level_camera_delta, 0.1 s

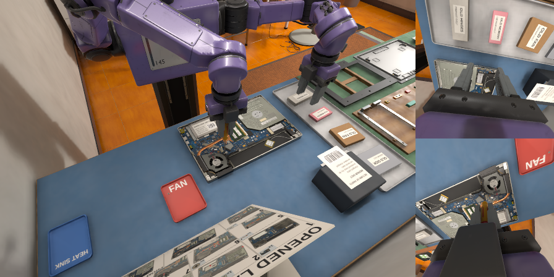R 29 459 394, 0 100 0, -96 0 -27, 16. L 303 469 540, 0 100 0, 46 0 -89, 50. Base. Camera 1390, -3 78 62, 100 4 0

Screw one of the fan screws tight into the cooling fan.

R502502500500583500484 L500500500 B500500500
